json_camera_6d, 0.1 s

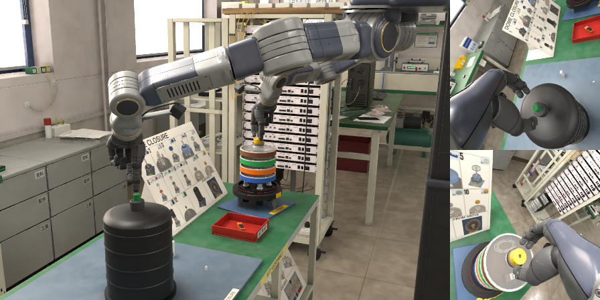R 113 -51 1630, 0 97 25, -17 -25 95, 40, tips 14 19 124, 24 74 126, 7 75 126, -10 39 65, -22 39 58. L -198 69 1070, 0 97 25, 24 24 -94, 44, tips 15 -17 124, 24 -77 125, 6 -77 125, -10 -40 66, -22 -39 60. Base. Camera 611, 0 -97 -25
{"right": {"position": [0.113, -0.051, 1.630], "rotation": [-0.985, 0.038, -0.166, -0.171, -0.248, 0.954], "gripper": 0.040, "thumb": [0.014, 0.019, 0.124], "index": [0.024, 0.074, 0.126], "middle": [0.007, 0.075, 0.126], "ring": [-0.010, 0.039, 0.065], "little": [-0.022, 0.039, 0.058]}, "left": {"position": [-0.198, 0.069, 1.070], "rotation": [0.971, -0.055, 0.233, 0.239, 0.239, -0.941], "gripper": 0.044, "thumb": [0.015, -0.017, 0.124], "index": [0.024, -0.077, 0.125], "middle": [0.006, -0.077, 0.125], "ring": [-0.010, -0.040, 0.066], "little": [-0.022, -0.039, 0.060]}, "base": [0.000, 0.000, 0.000]}

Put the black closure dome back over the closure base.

{"right": {"position": [0.115, -0.080, 1.625], "rotation": [-0.964, 0.063, -0.259, -0.266, -0.244, 0.933], "gripper": 0.041, "thumb": [0.015, 0.019, 0.124], "index": [0.024, 0.075, 0.126], "middle": [0.007, 0.075, 0.125], "ring": [-0.010, 0.040, 0.066], "little": [-0.021, 0.039, 0.060]}, "left": {"position": [-0.198, 0.069, 1.070], "rotation": [0.971, -0.055, 0.233, 0.239, 0.239, -0.941], "gripper": 0.046, "thumb": [0.015, -0.017, 0.124], "index": [0.024, -0.077, 0.125], "middle": [0.006, -0.078, 0.125], "ring": [-0.010, -0.040, 0.066], "little": [-0.021, -0.039, 0.060]}, "base": [0.000, 0.000, 0.000]}
